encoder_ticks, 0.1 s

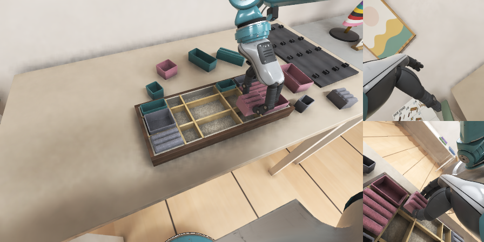R joints 139 51 -128 106 -46 102 45, 397 -300 90, 0 0 -100, -100 0 0, 41, tips 16 17 124, 21 73 125, 4 73 125. L joints 30 109 35 133 82 -66 59, 460 302 376, 57 0 -82, -82 1 -57, 96, tips 15 12 123, 21 -106 124, 4 -106 125. Torso joints 172. Base. Head -22 54. Camera 198 -27 393, 55 -22 -81, -37 -93 0
3626,2628,596,3257,1520,3206,2563,41,16,17,124,21,73,125,4,73,125,2392,3291,2450,3563,2980,1297,2715,96,15,12,123,21,-106,124,4,-106,125,172,0,0,2048,1798,2661

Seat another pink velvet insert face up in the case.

3633,2639,591,3318,1467,3158,2604,27,16,30,123,20,65,125,4,68,124,2391,3292,2450,3562,2980,1298,2715,96,15,12,123,21,-106,124,4,-106,125,172,0,0,2048,1798,2661
